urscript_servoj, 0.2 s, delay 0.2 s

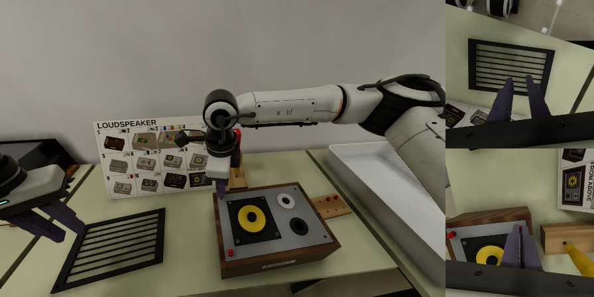R joints 100 25 -95 105 -82 87 7, 409 -61 930, 1 0 -100, 95 -30 1, 4. L joints 114 70 -106 124 -79 91 -108, 360 299 950, 0 0 -100, -33 95 0, 24. Torso joints 328. Base. Camera 154 -16 1308, 76 -15 -63, -19 -98 0
servoj([1.7444, 0.4350, -1.6553, 1.8399, -1.4275, 1.5156, 0.1270]) # right
rq_move(247) # right
servoj([1.9912, 1.2258, -1.8455, 2.1699, -1.3864, 1.5949, -1.8827]) # left
rq_move(207) # left
set_torso([0.328])
set_base([0.000, 0.000, 0.0000])

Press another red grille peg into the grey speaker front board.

servoj([1.7306, 0.4399, -1.6624, 1.8346, -1.4340, 1.5078, 0.1161]) # right
rq_move(255) # right
